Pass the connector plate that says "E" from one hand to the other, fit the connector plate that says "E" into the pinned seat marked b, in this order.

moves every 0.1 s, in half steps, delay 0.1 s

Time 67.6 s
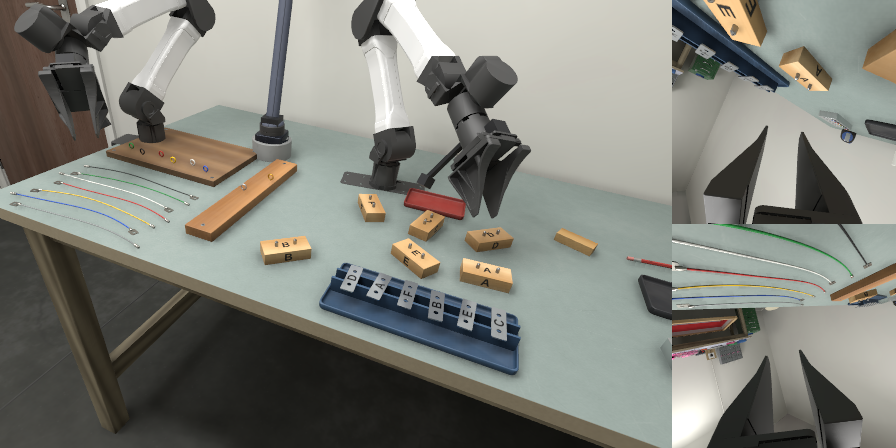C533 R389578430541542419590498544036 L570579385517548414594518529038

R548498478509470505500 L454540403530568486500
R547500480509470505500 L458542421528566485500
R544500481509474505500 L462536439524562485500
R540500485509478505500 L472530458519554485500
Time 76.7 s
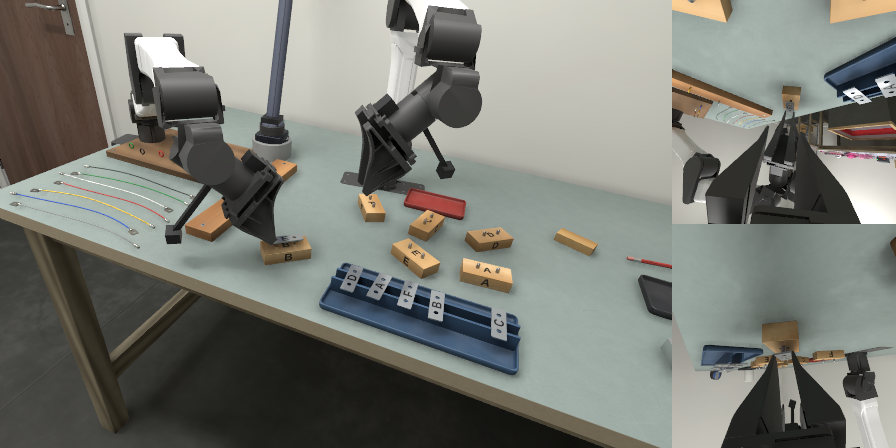C533 R486596385574565519464514592019 L519575396428568485518498402036

R498516499503500499500
R498520499
hold
R498510499502500501500
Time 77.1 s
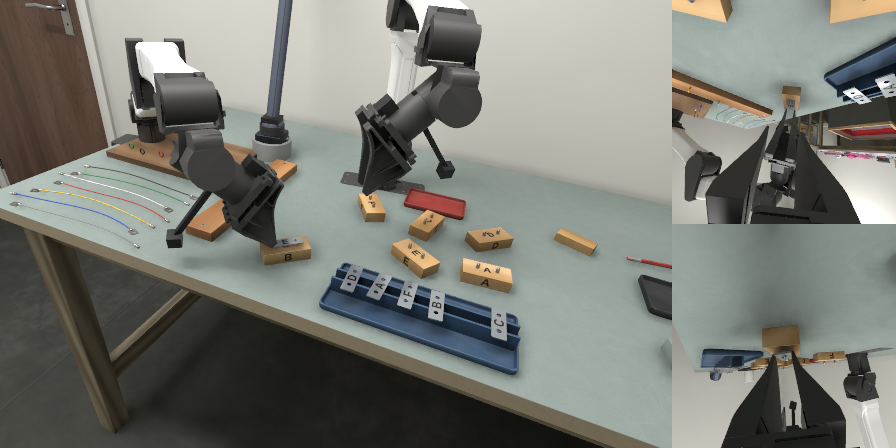C533 R486598384574564520464513592019 L519575396428568485518498402036

hold
hold
R498508499502500501513
hold
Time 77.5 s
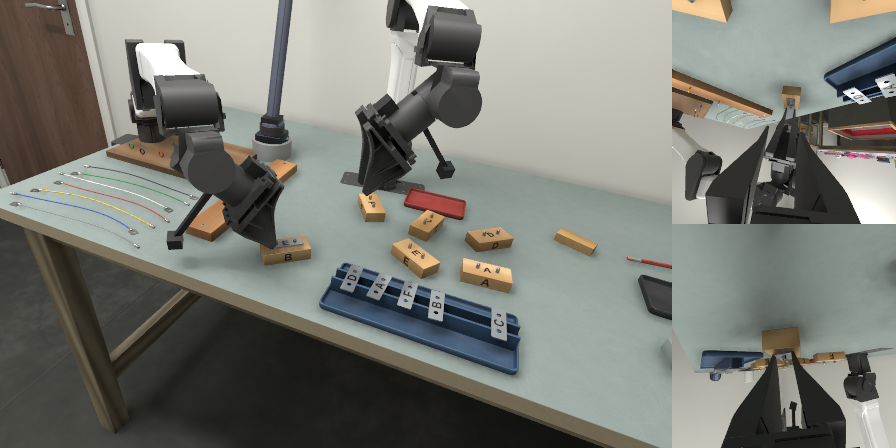C533 R486598384574564520464513592019 L519575396428568485518498402036

hold
hold
R496506500
R493490501499500502500
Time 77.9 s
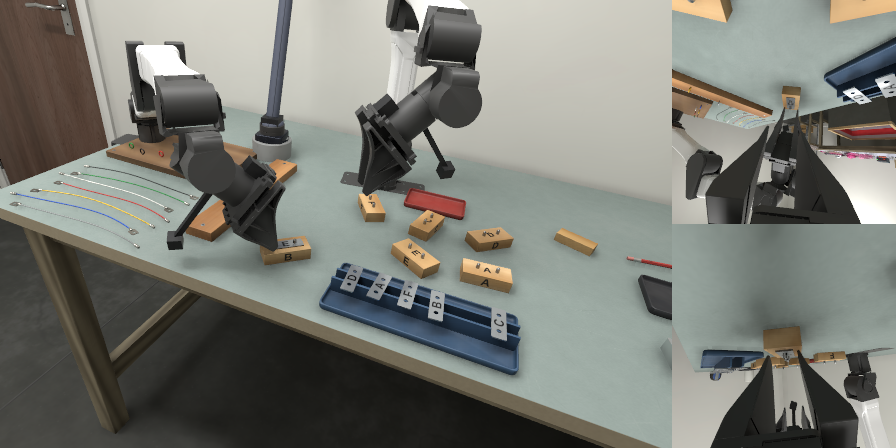C533 R486598384574564520464513592032 L519575396428568485518498402036

R488470501498500499500
R474450502496500498500
R460436506
R454434510500500500500
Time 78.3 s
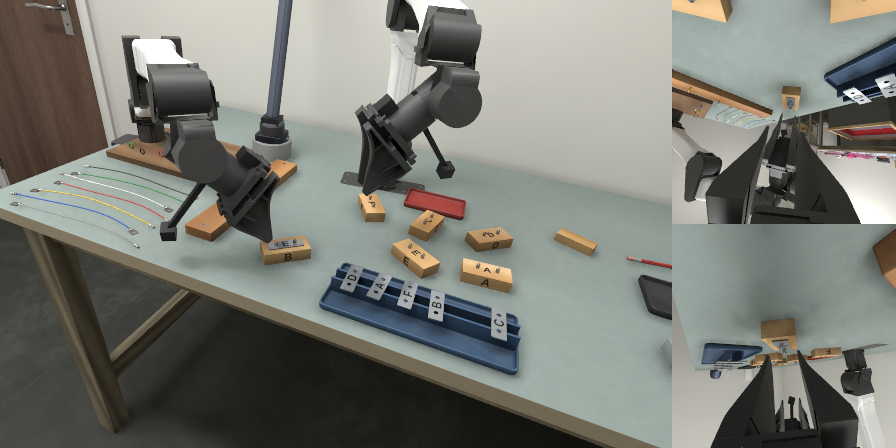C533 R483592385574564520464514592032 L519575396428568485518498402036

R453444511
R460460511
R468470510500500500500
R483480507
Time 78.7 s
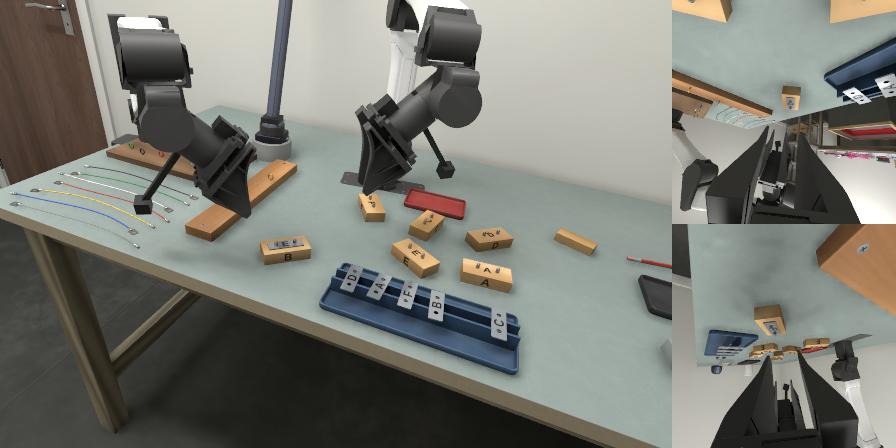C533 R474584387574565520464513592032 L519575396428568485518498402036

hold
hold
hold
hold
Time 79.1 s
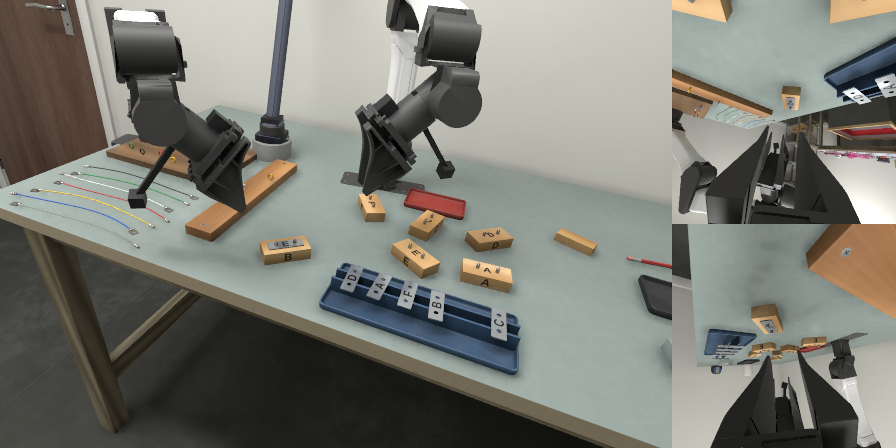C533 R473583387573565521463512592032 L519575396428568485518498402036

hold
hold
hold
hold
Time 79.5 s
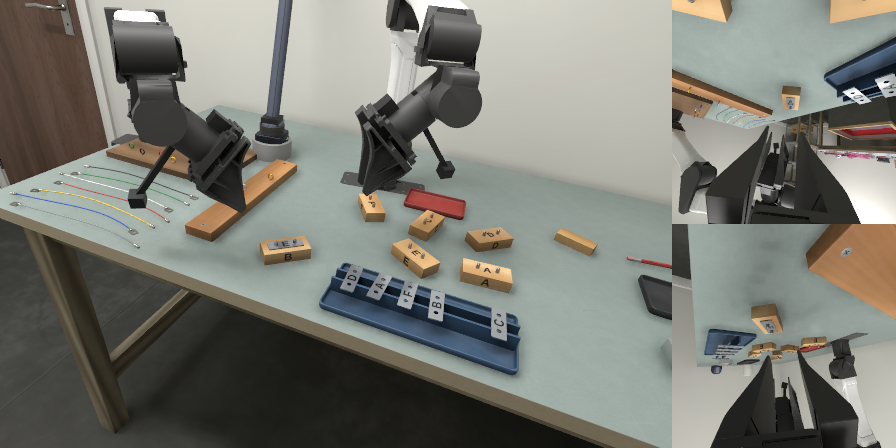C533 R473583387573565521463512592032 L519575396428568485518498402036

hold
hold
hold
hold
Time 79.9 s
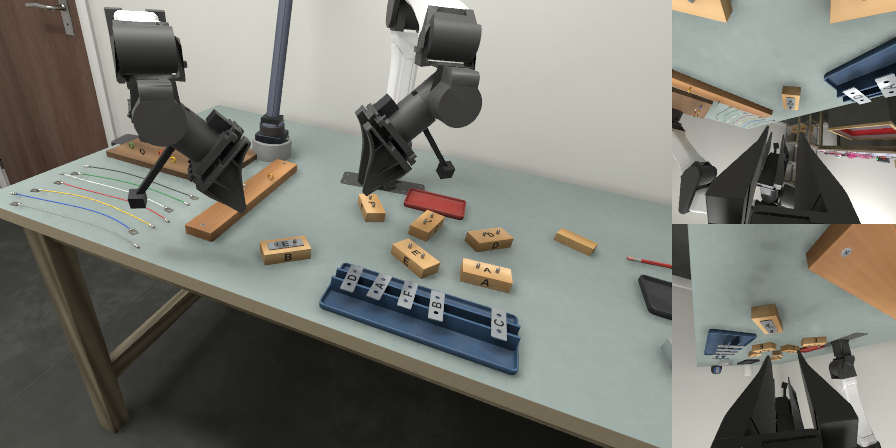C533 R473583387573565521463512592032 L519575396428568485518498402036

done
